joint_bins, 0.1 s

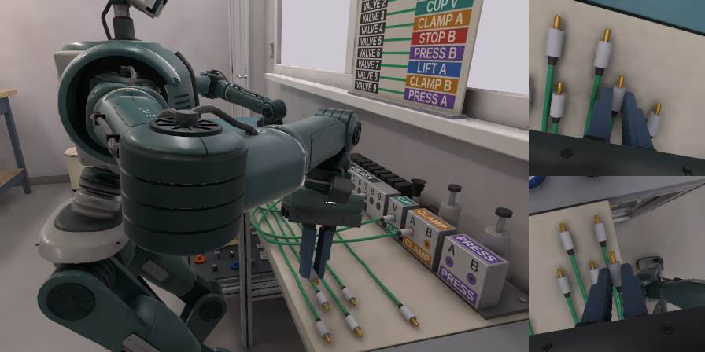R joints 81 78 -86 127 -94 104 -42, 304 -357 877, -19 -21 -96, -98 -1 20, 12. L joints 81 59 -96 116 73 -90 150, 395 288 814, 0 21 -98, 100 1 1, 12. Torso joints 331. Base. Camera 140 -765 1184, 20 92 -34, 98 -22 0

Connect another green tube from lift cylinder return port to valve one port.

129 128 129 128 129 129 128 0 131 130 131 130 132 124 127 0 128 128 128 128
